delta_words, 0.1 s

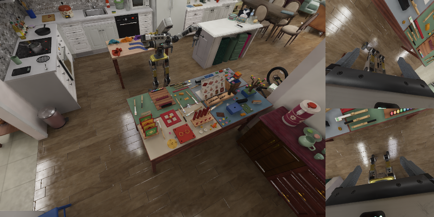R 83 969 1622, 0 100 0, -91 0 -41, 110. L 483 1009 1906, -14 97 -21, -54 -25 -81, 110. Base. Camera 1407, 2 80 60, 100 -3 0

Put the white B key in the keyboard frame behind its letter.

R right 0 L left 4 down 30 near 7 cw 1 tipleft 3
